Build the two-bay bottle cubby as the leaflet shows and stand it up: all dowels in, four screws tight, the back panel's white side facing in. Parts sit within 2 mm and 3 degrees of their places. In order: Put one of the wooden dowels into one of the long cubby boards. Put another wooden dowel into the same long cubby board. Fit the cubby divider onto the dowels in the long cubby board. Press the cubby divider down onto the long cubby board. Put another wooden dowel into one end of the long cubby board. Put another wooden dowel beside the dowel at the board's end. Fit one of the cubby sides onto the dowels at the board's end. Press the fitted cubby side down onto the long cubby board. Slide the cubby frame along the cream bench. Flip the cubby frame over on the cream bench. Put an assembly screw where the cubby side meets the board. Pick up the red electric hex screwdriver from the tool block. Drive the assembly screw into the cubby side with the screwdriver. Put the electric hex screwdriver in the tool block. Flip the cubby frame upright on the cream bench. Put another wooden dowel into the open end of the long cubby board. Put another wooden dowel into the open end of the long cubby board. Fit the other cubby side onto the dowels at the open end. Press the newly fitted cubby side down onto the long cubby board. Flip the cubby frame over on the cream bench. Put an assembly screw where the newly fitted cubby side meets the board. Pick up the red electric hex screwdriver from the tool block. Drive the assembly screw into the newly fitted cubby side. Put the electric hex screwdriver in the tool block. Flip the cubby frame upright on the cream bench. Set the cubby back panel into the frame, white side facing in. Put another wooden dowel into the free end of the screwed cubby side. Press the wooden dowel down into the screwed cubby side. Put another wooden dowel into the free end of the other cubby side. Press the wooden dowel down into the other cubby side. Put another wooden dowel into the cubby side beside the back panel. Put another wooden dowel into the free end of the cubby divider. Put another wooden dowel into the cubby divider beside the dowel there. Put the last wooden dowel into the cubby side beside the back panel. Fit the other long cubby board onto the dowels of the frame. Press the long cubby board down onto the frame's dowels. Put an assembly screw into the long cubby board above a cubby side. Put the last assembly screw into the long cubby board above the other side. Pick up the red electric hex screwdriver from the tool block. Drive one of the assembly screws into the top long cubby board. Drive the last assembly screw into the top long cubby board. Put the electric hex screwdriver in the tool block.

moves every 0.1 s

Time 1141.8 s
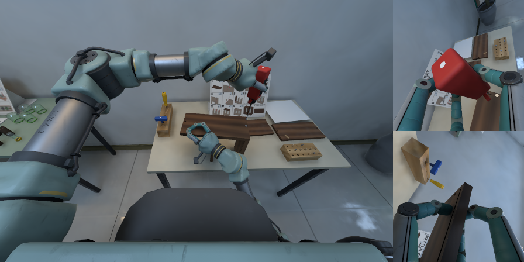C549 R494609353430499571501400499009t500481631i503507633m492508632e559641252 L556559366574547548551508414031t500538646i503485641m488487643e443535329 E500549

Rt500507496i492494493m507495494
Rt500499501i501500501m499500500 Lt500453474i502531490m512530482
Rt500499503i502501501m498501500
Rt500498504i503501500m498502500 L499498498
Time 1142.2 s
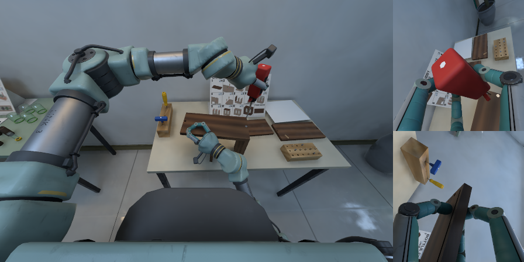C549 R494609353430499572501400499013t500479633i504509634m490509632e559641252 L556558366574547548551507414031t500538646i503485641m488487643e442535328 E500549

Rt500499505i504501500m497502500
Rt500486511i520508498m481509501
Rt500481510i531513502m475511504
Ri533511501m478509504
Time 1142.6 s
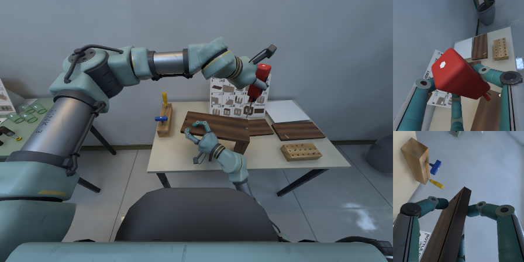C549 R494609353430499571501400499042t500467644i519516634m475516634e559641252 L556558366574547548551507414031t500538646i503485641m488487643e442535329 E500549

Ri515504503m492503503
Rt500498498i502499502m501499501
R500498499500499499500t500501495i495497502
Rt500502494
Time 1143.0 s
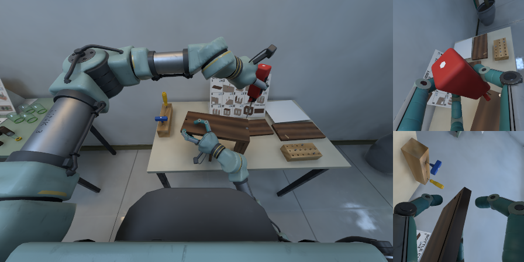C549 R494609353430499571501400500061t500460644i534519637m468519637e559640252 L556558366574547548551507414031t500538646i503485641m488487643e443535328 E500549

Rt500504493m501499500
hold
hold
Lm513530481
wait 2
R499499494
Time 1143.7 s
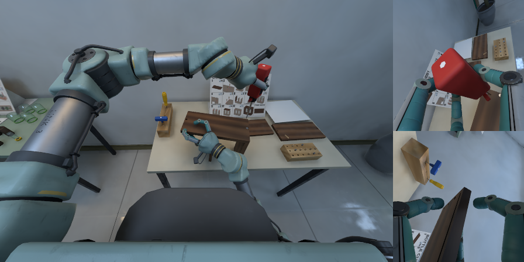C549 R494609353430499571501400499056t500464637i531518637m469518637e559640252 L556558366574547548551507414031t500538646i503485641m488487643e443534328 E500549

R499499487
R499499477
R500497469
R503495462499499500500e504502471
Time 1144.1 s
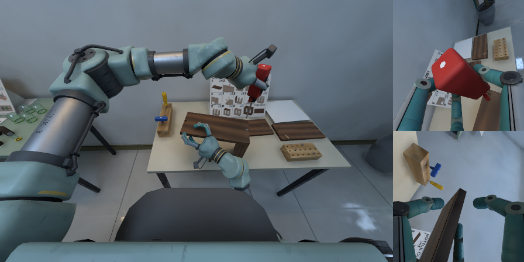C549 R494609346430500571500400499056t500464637i531518637m469518637e559641247 L556558366574547548551507414031t500538646i503485641m488487643e443534328 E500549

R508491459498500501500e504502469
R516485465495500501500e499501474
R524479475493501502500e498501486
R530476486492501503500
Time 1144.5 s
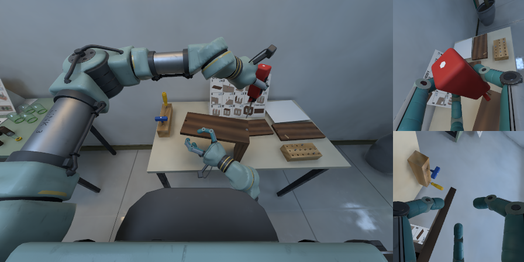C549 R499605336430502571502400505056t500464637i531518637m469518637e559642238 L556558366574547548551507414031t500538646i503485641m488487643e443535329 E500549

R535477493491501503500
R539478497491501503500
R541478499491501503500
R543479501491501504500e533494521
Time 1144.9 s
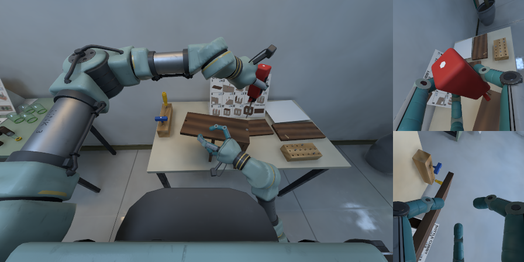C549 R511598335430507572505401515056t500464637i531518637m469518637e564641241 L556558366574547548551507414031t500538646i503485641m488487643e442535328 E500549

R545480503491502504500e537492522
R546482505491502504500
R546483507491502504500
R546484508491502504500
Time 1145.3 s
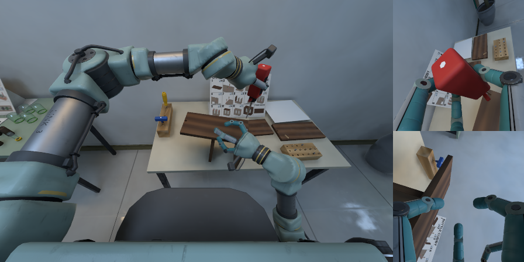C549 R526593337431511572510404524056t500464637i531518637m469518637e575639247 L556558366574547548551507414031t500538646i503485641m488487643e442535329 E500549

R545486508491502503500 Lm514530480
R544487509491502503500
R544488509492502503500
R545488510492503504500
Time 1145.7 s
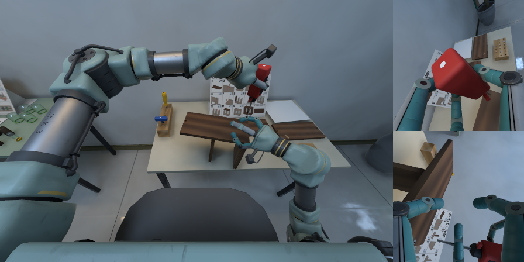C549 R540590340432516572514407533056t500464637i531518637m469518637e586635252 L556558366574547548551507414031t500538646i504485641m488487643e442535328 E500549

R547489511491503504500e534482511
R549489512491503504500
R549490512490503503500
R548491512491503503500
